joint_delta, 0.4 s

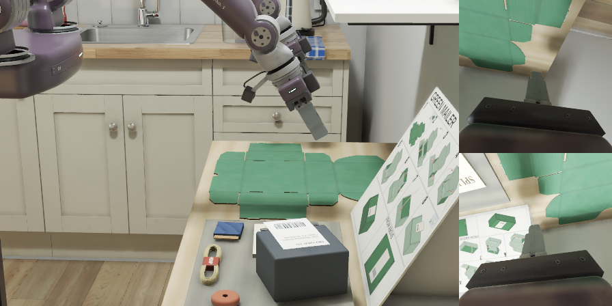R joints 1 59 11 62 2 17 -3, 697 -203 967, 51 0 -86, 0 100 0, 0. L joints 2 58 11 63 3 18 -4, 694 206 971, 50 0 -87, 0 100 0, 0. Torso joints 790. Base. Camera 624 -1667 1380, -7 95 -30, 100 7 -1

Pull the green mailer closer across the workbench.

R499500502500499499501501 L500504497501501498499500 T465 B500500500
